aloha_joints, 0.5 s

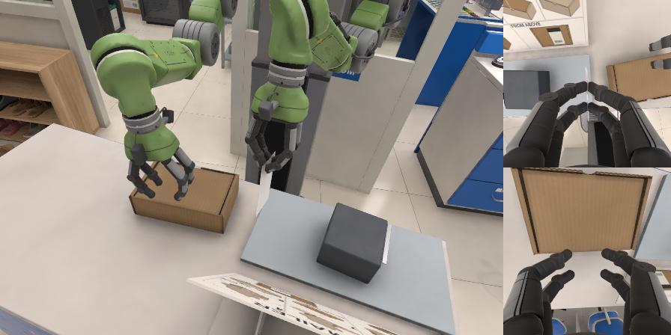R joints -7 5 49 55 136 138 39, 553 -103 123, 0 14 -99, -15 98 14, 43, tips 19 -29 147, 18 30 147, -18 29 146, -18 -29 146. L joints -18 -29 82 67 124 137 -132, 483 88 205, 24 0 -97, -11 -99 -2, 0, tips 18 6 146, 18 -6 146, -18 -4 146, -18 7 146. Torso joints 817. Base. Camera 893 172 573, -70 -20 -68, -33 94 6
[-0.313, -0.499, 1.438, 1.170, 2.157, 2.397, -2.307, 0.00, 0.018, 0.006, 0.146, 0.018, -0.006, 0.146, -0.018, -0.004, 0.146, -0.018, 0.007, 0.146, -0.124, 0.091, 0.851, 0.968, 2.373, 2.407, 0.673, 0.34, 0.019, -0.029, 0.147, 0.018, 0.030, 0.147, -0.018, 0.029, 0.146, -0.018, -0.029, 0.146, 0.817, 0.000, 0.000, 0.000]

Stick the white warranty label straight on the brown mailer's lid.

[-0.307, -0.500, 1.437, 1.172, 2.162, 2.395, -2.311, 0.00, 0.018, -0.004, 0.141, 0.018, 0.010, 0.138, -0.018, 0.013, 0.138, -0.018, -0.008, 0.138, -0.128, 0.094, 0.848, 0.966, 2.372, 2.406, 0.678, 0.34, 0.019, -0.030, 0.147, 0.018, 0.030, 0.147, -0.018, 0.029, 0.147, -0.018, -0.029, 0.146, 0.817, -0.001, -0.117, 0.000]
